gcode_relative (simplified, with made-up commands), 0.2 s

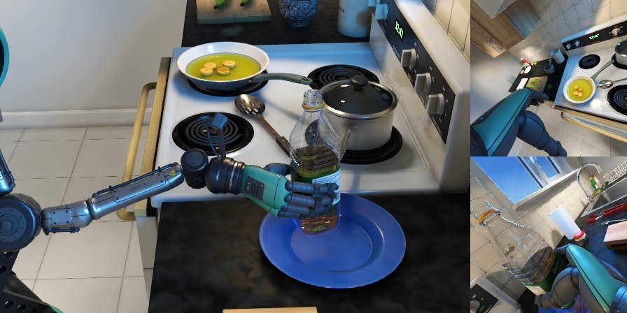R 400 -719 1054, 89 -42 -17, -41 -91 8, 65, tips 14 5 125, 20 85 126, 3 84 126, -13 84 122, -27 84 109. L 467 -10 1388, 0 0 -100, -100 0 0, 96, tips 15 12 123, 21 -106 124, 4 -106 125, -13 -107 122, -28 -104 102. Camera -344 -1245 1712, 59 58 -56, 69 -72 -2

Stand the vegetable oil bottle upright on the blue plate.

T1 G91 G1 X8.4 Y-18.8 Z-10.8 A0.0 B-0.2 C-0.4 S49.9
